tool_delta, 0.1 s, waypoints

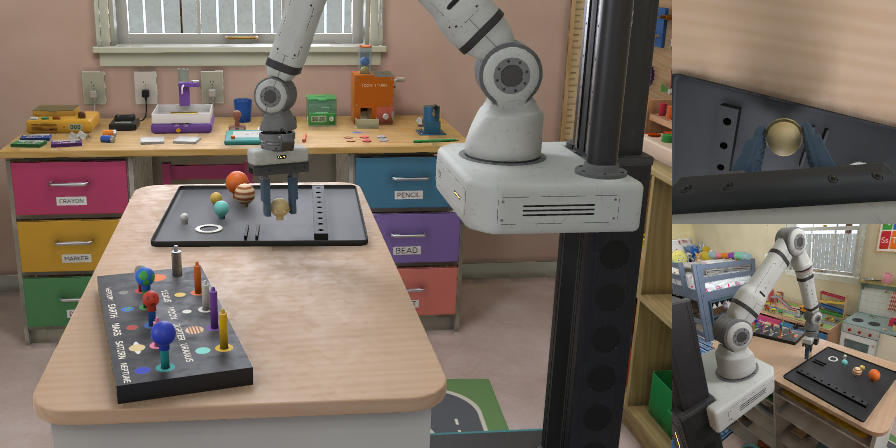R -108 483 1644, 3 100 -6, -93 0 -36, 41. Base. Camera 553, 0 30 95, 100 -1 0

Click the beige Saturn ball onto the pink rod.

R583559487498501525490 B500500500
